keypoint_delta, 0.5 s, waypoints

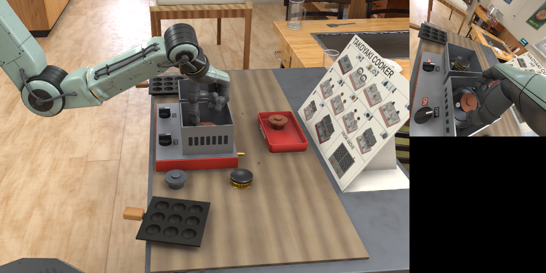R 2 575 1040, -1 100 0, 57 1 82, 68, tips 19 13 149, 31 99 150, 9 99 150, -13 48 80. Camera 719, 0 53 85, 100 0 0

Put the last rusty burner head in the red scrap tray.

R499544500500502500506500506t500500500i500501500r500500500
